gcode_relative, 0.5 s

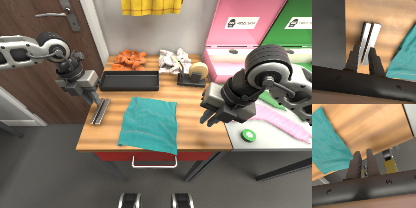R 329 -152 892, 7 20 -98, -33 -92 -21, 13. L 433 227 857, -2 -13 -99, -11 -99 13, 20. Base. Head 0 52. Camera 115 0 1248, 62 0 -79, 0 -100 0

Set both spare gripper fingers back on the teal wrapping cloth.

T2 G91 G1 X-5.9 Y-3.2 Z3.6 A6.3 B-0.7 C0.0 S20.3
